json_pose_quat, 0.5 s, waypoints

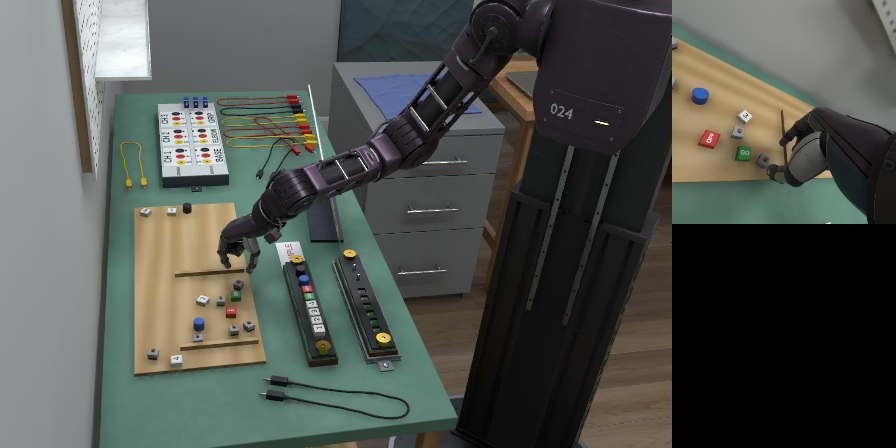R 335 -490 59, 0 0 -100, 27 -96 0, 17, tips 12 18 104, 13 60 105, 6 36 62, -8 34 55, -18 32 50. Base. Camera 1223 226 896, -73 -42 -54, -54 84 7
{"arm": {"position": [0.335, -0.490, 0.059], "rotation": [0.000, -0.991, -0.136, 0.001], "gripper": 0.017, "thumb": [0.012, 0.018, 0.104], "index": [0.013, 0.060, 0.105], "middle": [0.006, 0.036, 0.062], "ring": [-0.008, 0.034, 0.055], "little": [-0.018, 0.032, 0.050]}, "base": [0.000, 0.000, 0.000]}

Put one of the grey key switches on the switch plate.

{"arm": {"position": [0.337, -0.488, 0.024], "rotation": [0.002, -0.991, -0.132, -0.001], "little": [-0.018, 0.032, 0.049]}}
